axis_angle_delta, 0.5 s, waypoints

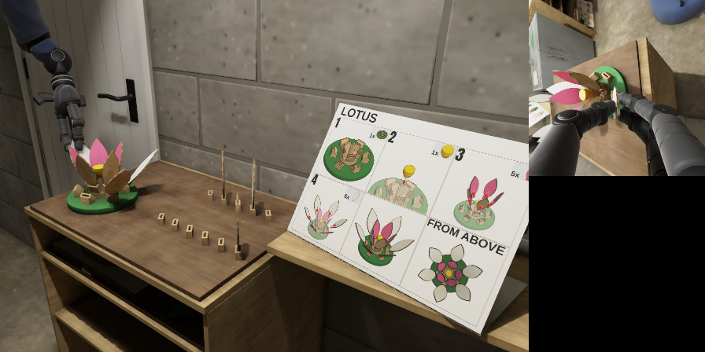R 436 -757 132, -59 -18 -79, 69 39 -61, 0, tips 0 -11 176, 15 9 177, -15 9 177. Base. Camera -790 -1012 511, 90 -21 -38, -22 -98 1

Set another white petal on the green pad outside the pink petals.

position: 0.1 0.0 -0.1; gripper: 1.1; thumb: 0.0 -0.8 0.0; index: 0.0 0.7 0.0; middle: 0.0 0.7 0.0
